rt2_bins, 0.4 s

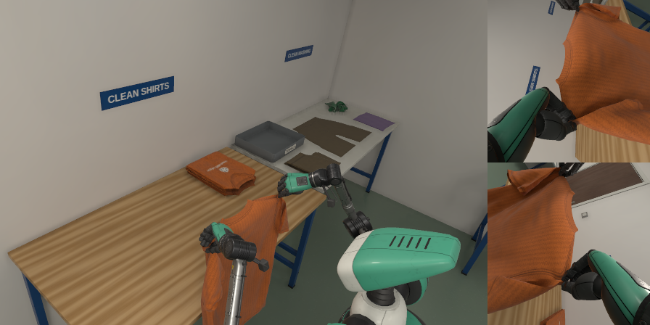R 544 -195 1172, 58 -15 -80, 50 84 20, 0, tips 15 43 125, 21 55 127, 5 43 123, -12 47 122, -28 49 110. L 548 213 1173, 57 16 -81, -51 84 -19, 0, tips 14 -38 125, 20 -52 126, 4 -50 126, -12 -47 122, -27 -49 110. Base. Camera 43 823 1964, 49 -71 -51, -78 -62 11

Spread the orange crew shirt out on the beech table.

0 150 128 82 127 140 130 255 128 128 128 128 128 128 128 128 128 128 128 128 128 128 128 149 128 82 129 139 125 255 128 128 128 128 128 128 128 128 128 128 128 128 128 128 128 128 128 128
